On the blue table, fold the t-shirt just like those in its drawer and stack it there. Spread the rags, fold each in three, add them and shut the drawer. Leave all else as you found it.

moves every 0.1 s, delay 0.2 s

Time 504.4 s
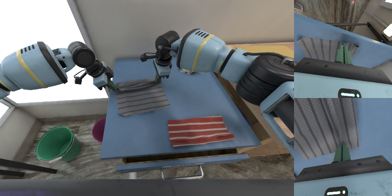C551 R521609362490599508479490597002e578548301 L467606349528595516480490597001e397551287 E500552

R501498495497500500539 L501498495497500499539
R502497493497500499500 L501498493
R502497492498500499540 L502497493498499500535
R502496492498500500500 L501496492498499499500
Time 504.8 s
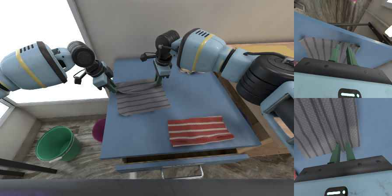C551 R521608361490599506479492598025e579548301 L467606348528595513479492598030e397551287 E500552

R502494491498500500513 L502494491498500499508
R502490491 L502490491e497492499
R502486491499500500500 L502485491499500500500
R502479490498500500500 L502478491498500500500
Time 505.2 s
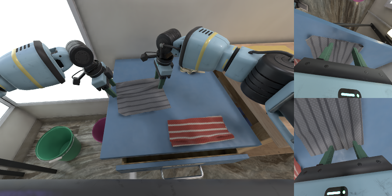C551 R522606357491600503479495598059e581547301 L468604344529595511479495598060e395551286 E500552

R502475491 L502475492
R501482494 L501482495
hold
hold
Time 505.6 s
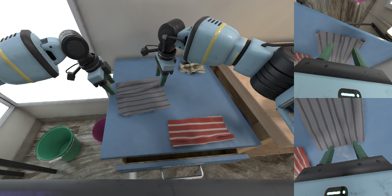C551 R523596354491600502479496598059e585542301 L469594341529595510479496598060e394546286 E500552

hold
hold
R497502508502500499492 L502502510501500503492
R493505518504500499477 L504505521503499506476
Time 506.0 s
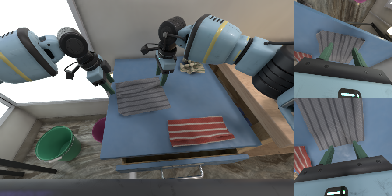C551 R523596353491600502479497598059e585542301 L469594340529595510479497598060e394545286 E500552

R489508527507500499500 L506508531504499509500
R488509531509500499480 L506510536505499511481e532494519
R488509530509500499500 L506510536506498512500
R490510527509501499485 L505510533507498513486
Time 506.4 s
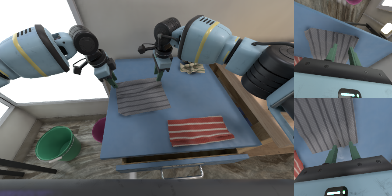C551 R519598362492599509479490597029e579542302 L471596350520597514479491597029e401545290 E500552

R492511522510501499500 L503511526507498513500
R494511517510500499493 L501511520507498512493
R496511511507500499500 L499511512505499509500
R498511507504501499500 L499511506503500505500
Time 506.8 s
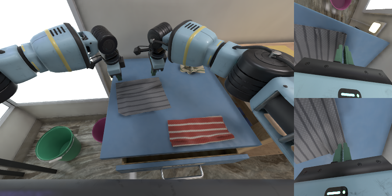C551 R515603372494597522480478595000e569545302 L473601363501597523479478595000e415544297 E500552

R499512504 L499512503
R499513502 L500513502501500501500
R500514501 L500514502
R501513502 L500513501
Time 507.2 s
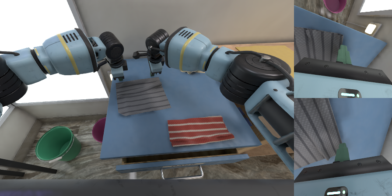C551 R514608375495596527480473594000e567547302 L472606366495596527480473594000e419545299 E500552

R501510502 L500511501
R500507500 L500508500
R500504500
L500501500
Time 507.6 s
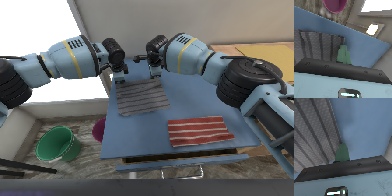C551 R515613376495596527480473594000e566550302 L472611366494596527480472594000e420548299 E500552

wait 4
R500502500 L500501500
L500502501
L500502501
L500502501
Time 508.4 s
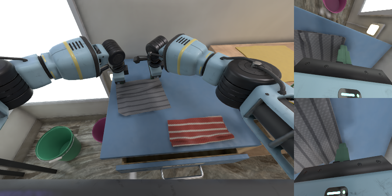C551 R515613376495596527480473594000e565551302 L472612366494596527480472594000e421549299 E500552

L500502500
L500503500
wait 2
L499503501
R499502499500501500500 L498502503499501500500
R497502499500502500500 L496502505499502500500
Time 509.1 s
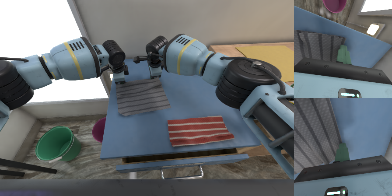C551 R515613376495596527480473594000e565551302 L472612367494596527480472594000e421549299 E500552

R496502497500504500500 L495502505500504500500
R495503495500505501500 L494502505500505500500
R495503494499506501500 L494501503500506500500
R495503494499506500500 L495501502500506500500
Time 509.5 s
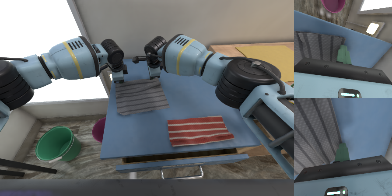C551 R513613375496596528485472595000e566550302 L471612369496596527485473595000e420549299 E500552

R495503492499505500500 L495502500500505500500
R495504491499504500500 L495502498499504500500
R497504489 L496502495
R498504486498501500500 L497503492498501500500
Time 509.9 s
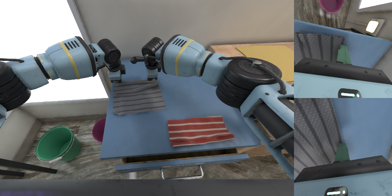C551 R512613372497596527492472596000e565550302 L469612369498596527492473596000e419549298 E500552

R500505483497500500500 L498503486497500500500
R501506479497500500500 L500504481
R502506476497500500500 L502505477498500500500
R503507473497500500500 L503506473497500500500
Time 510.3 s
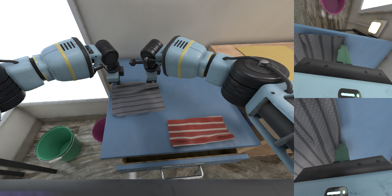C551 R511613365498597526493474596000e570549302 L468612363498597525493475597000e414549297 E500552

R504508471496500499500 L504507469496499500500
R505508470 L504508467
R505509475497500500500 L503509472497500500500
R504509482497500500500 L502509479
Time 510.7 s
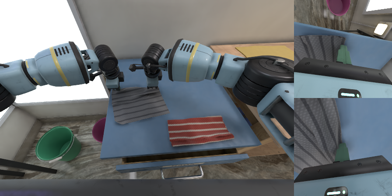C551 R512614356498597523493477597000e576549302 L470612353498597523492477597000e410550295 E500552

R503509490 L502509488
hold
hold
R501508498
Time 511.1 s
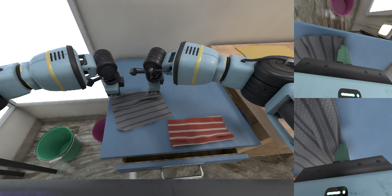C551 R513614350498598522493478597000e581549301 L471612347499598522493478597000e407550294 E500552

R501507498 L499507498
R501506498 L499506498
R501504498 L500505498
L500504498
R500503499
L499503499
R500503499
R500502499
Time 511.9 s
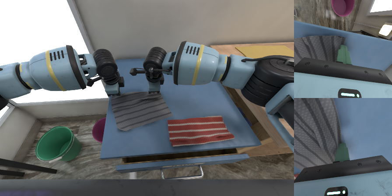C551 R513613349498598521493479597000e581548301 L471612346498598521493479598000e407550293 E500552

L500503499
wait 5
L499503500
R500502503500499500500 L499503502499499500500
R499502506 L499502505
R499502510 L499502509
R499501512500499500500 L499502511500499500500
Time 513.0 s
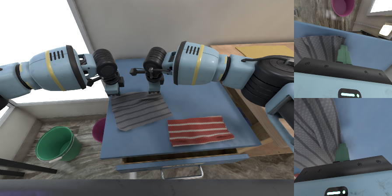C551 R513613349498598521492479597000e581548301 L471612346498598520492480598000e407550293 E500552

R499500513 L499501512
R498500513500499500500 L498501512
R498500513 L498500512500499500500
R499500513500499500500 L499500512
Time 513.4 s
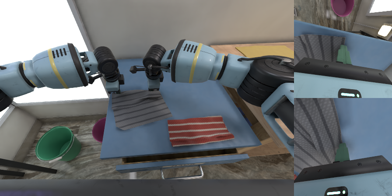C551 R513613354498598521491479597000e578549302 L470612351498598520491480598000e410550295 E500552

R499500513 L499500512501499500500
R499501513500499500500 L499500512
R499502513 L499500512500499500500
R499502513 L499501512
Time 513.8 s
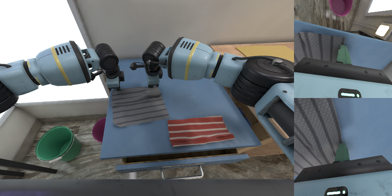C551 R512613360498598520490479597000e573549302 L469612355498598520490480597000e412550295 E500552

R498502513500499500500 L499501512
R499501513 L499502512
R499501512 L499503512500499500500
R499501512 L499503512
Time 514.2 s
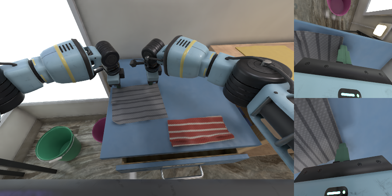C551 R512613365498598520489480597000e569550302 L469612360498598520489480597000e415551297 E500552

R499500510 L499503509
R499500507 L499502506
L499502503
hold
